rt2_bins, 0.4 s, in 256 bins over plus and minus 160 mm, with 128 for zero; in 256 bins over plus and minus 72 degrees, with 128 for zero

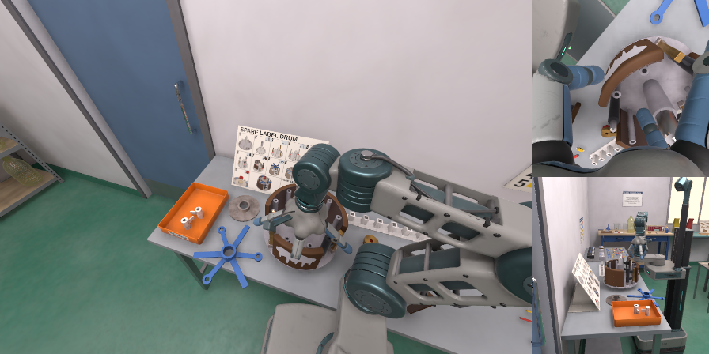R 290 168 243, 0 0 -100, 100 -4 0, 68, tips 0 -40 157, 124 0 138, 0 46 158, -124 0 138. Base. Camera 18 186 739, 68 20 -71, 28 -96 0

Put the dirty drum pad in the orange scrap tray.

0 128 128 91 128 128 128 194 128 134 128 128 128 128 128 119 128 128 128 128 128 128 128
